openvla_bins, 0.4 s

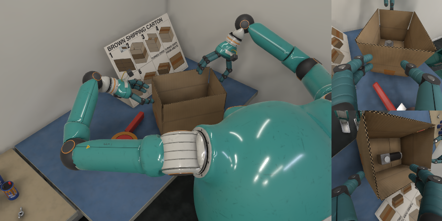R 189 -149 1265, -48 78 41, -84 -27 -47, 100, tips 0 -59 145, 12 58 147, -12 58 147. L -73 -64 1223, 79 17 59, 36 65 -67, 62, tips 0 40 145, 12 -39 146, -12 -39 147. Base. Camera 1786, 0 -73 -69

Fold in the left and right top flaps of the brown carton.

122 130 127 126 128 128 203 128 128 128 128 128 128 128 128 128 133 126 129 128 128 128 118 128 125 128 128 130 128 128 131 128 128 128 128
